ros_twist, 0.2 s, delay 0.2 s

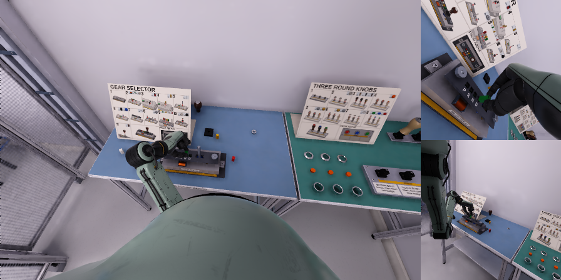R 502 167 974, 9 -49 -87, 100 1 10, 1, tips 20 41 148, 22 68 150, 8 54 76, -14 52 67. Base. Camera 102 8 1647, 58 6 -81, 11 -99 0

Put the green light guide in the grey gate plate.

twist: {linear: {x: 0.007, y: -0.005, z: -0.012}, angular: {x: 0.00, y: 0.01, z: -0.03}}
gripper: {position: 0.000}
thumb: {thumb_x: 0.000, thumb_y: 0.000, thumb_z: 0.000}
index: {index_x: 0.000, index_y: 0.000, index_z: 0.000}
middle: {middle_x: 0.000, middle_y: 0.000, middle_z: 0.000}
ring: {ring_x: 0.000, ring_y: 0.000, ring_z: 0.000}
cmd_vel: {linear: {x: 0.000, y: 0.000}, angular: {z: 0.00}}
